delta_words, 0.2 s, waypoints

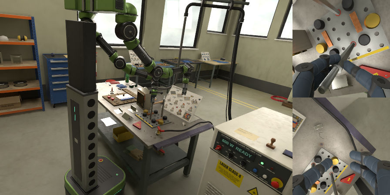R 397 524 1545, -4 96 -28, -14 -29 -95, 30, tips 0 -24 145, 12 23 146, -12 23 147. L 126 657 1584, 0 95 30, 4 30 -95, 4, tips 0 11 144, 12 -9 145, -12 -11 146. Base. Camera 1617, 4 36 93, 100 -10 0

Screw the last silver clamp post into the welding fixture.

R right 0 tipaway 0 open 1t500500500i500500500m500500500 L left 2 up 1 away 3 cw 35 tipleft 1 close 4t500472482i500520489m500524488 B500500500
